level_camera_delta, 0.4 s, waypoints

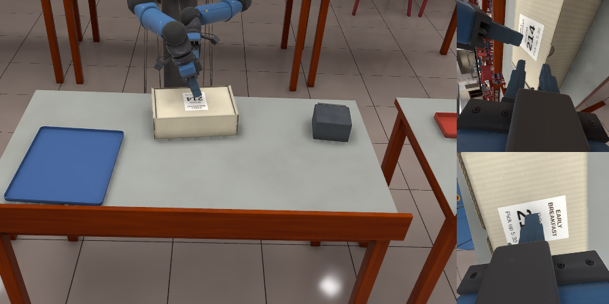R -60 929 1451, 32 95 -3, 15 -8 -99, 0. L -70 911 1575, 13 47 -87, -7 88 47, 25. Base. Camera 1045, 3 63 78, 100 -5 0

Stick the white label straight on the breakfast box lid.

R493510543500500500500 L511489522500499500500 B500500500
